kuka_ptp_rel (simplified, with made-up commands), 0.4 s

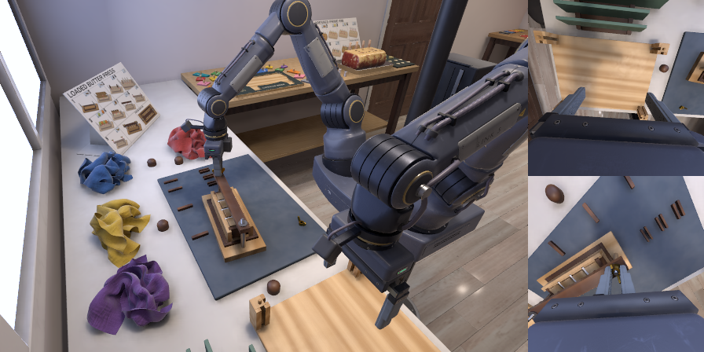R joints -7 31 -16 98 -15 51 36, 476 -269 937, 0 0 -100, -55 -84 1, 14. L joints -1 19 -7 87 -18 73 0, 471 310 1065, 0 0 -100, 0 -100 0, 110. Torso joints 529. Base. Camera 743 493 1486, -40 -71 -58, -88 48 2

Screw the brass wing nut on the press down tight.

R: PTP_REL {A1 -7.11, A2 1.72, A3 -10.29, A4 -0.16, A5 7.90, A6 -0.74, A7 36.96}
R: GRIP(0.1)
